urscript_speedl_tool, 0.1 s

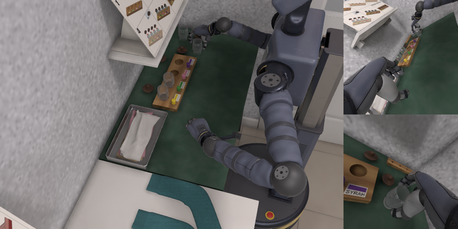R 74 1311 1486, -14 98 10, -80 -17 58, 63, tips 14 8 125, 23 85 126, 6 86 126, -10 40 66, -22 39 60. L 54 1216 848, -11 94 33, 29 35 -89, 40, tips 15 -19 124, 21 -74 125, 4 -74 126, -13 -75 122, -28 -77 110. Base. Camera 1372, -4 79 61, 100 5 0

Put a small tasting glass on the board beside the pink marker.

speedl(in_tool([0.000, 0.000, 0.000, 0.00, 0.00, 0.00]), a=5) # right
rq_move(101) # right
set_thumb([0.009, 0.039, 0.000]) # right
set_index([0.000, -0.042, 0.000]) # right
set_middle([0.000, -0.052, 0.000]) # right
set_ring([0.000, 0.000, 0.000]) # right
set_little([0.000, 0.000, 0.000]) # right
speedl(in_tool([0.000, 0.000, 0.000, 0.00, 0.00, 0.00]), a=5) # left
rq_move(149) # left
set_thumb([0.000, 0.000, 0.000]) # left
set_index([0.000, 0.000, 0.000]) # left
set_middle([0.000, 0.000, 0.000]) # left
set_ring([0.000, 0.000, 0.000]) # left
set_little([0.000, 0.000, 0.000]) # left
set_base([0.000, 0.000, 0.00])
